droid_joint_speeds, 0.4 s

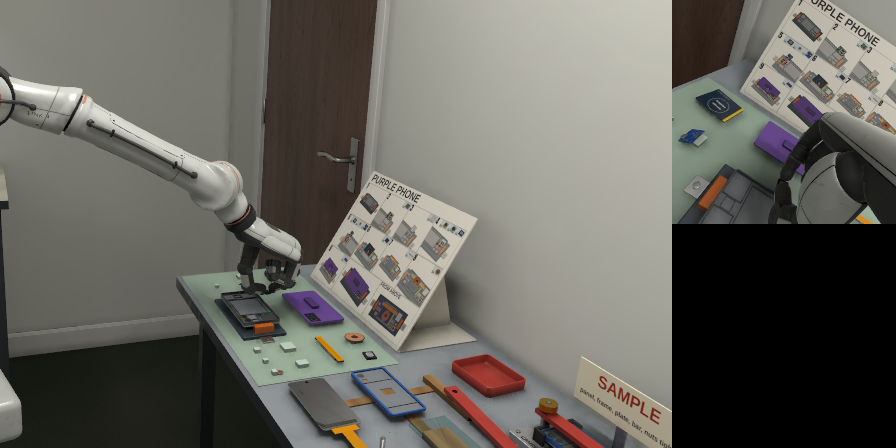R joints 17 12 106 11 31 -27, 674 -123 827, 3 9 -100, 98 -18 1, 0, tips 24 53 155, 26 80 156, 9 63 92, -14 60 82, -31 58 74. Torso joints 308. Base. Camera -102 -1286 1395, 61 75 -28, 79 -61 8

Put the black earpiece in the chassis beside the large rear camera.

[0.29, -0.20, 0.28, 0.23, -0.03, -0.29, 1.00, 0.000, 0.000, 0.000, 0.000, 0.000, 0.000, 0.000, 0.000, 0.000, 0.000, 0.000, 0.000, 0.000, 0.000, 0.000, 0.000, 0.000, 0.000, 0.000]
